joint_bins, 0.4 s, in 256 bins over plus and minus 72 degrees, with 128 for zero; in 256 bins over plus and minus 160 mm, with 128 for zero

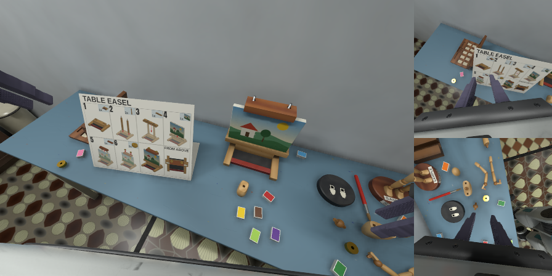R joints 84 101 -91 134 86 -84 161, 270 -404 182, -1 0 -100, -79 62 1, 45. L joints 23 65 21 119 73 -114 36, 420 451 361, 48 0 -88, 26 -96 14, 40. Torso joints 384. Base. Camera 146 7 607, 63 6 -78, 9 -100 0

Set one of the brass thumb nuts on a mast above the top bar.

113 130 104 122 104 159 134 89 127 128 128 128 128 128 128 80 129 128 128 128
